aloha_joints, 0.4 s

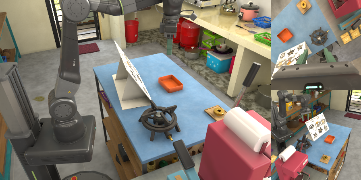R joints -17 24 56 0 100 28, 551 82 430, -1 0 -100, -19 -98 0, 56. Torso joints 529. Base. Camera 374 -816 839, 2 82 -57, 100 -5 -3
[-0.296, 0.423, 0.977, 0.001, 1.749, 0.486, 0.51, 0.529, 0.000, 0.000, 0.000]

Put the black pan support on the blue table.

[-0.284, 0.401, 1.266, -0.001, 1.472, 0.579, 0.51, 0.529, 0.000, 0.000, 0.000]
